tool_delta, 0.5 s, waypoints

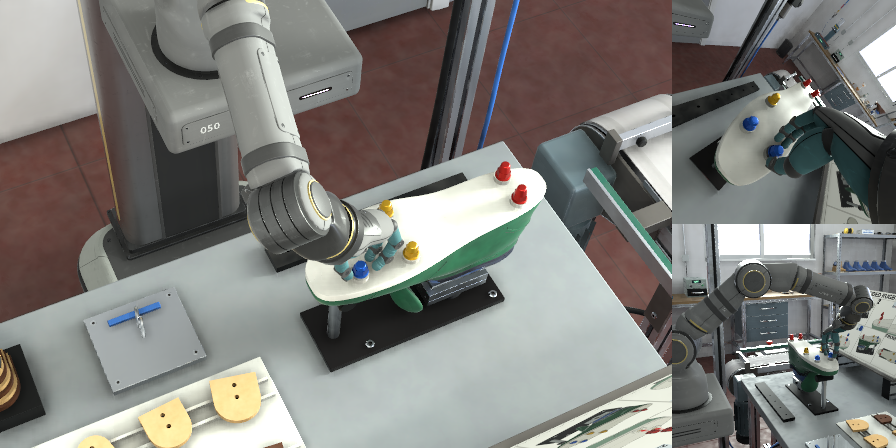R 78 1029 683, 0 100 0, 83 0 56, 22, tips 13 22 104, 20 56 106, 5 56 105. Base. Camera 1223, 4 81 58, 100 -5 0

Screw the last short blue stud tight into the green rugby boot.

R501500500500501484496t500503500i500496500m500497500
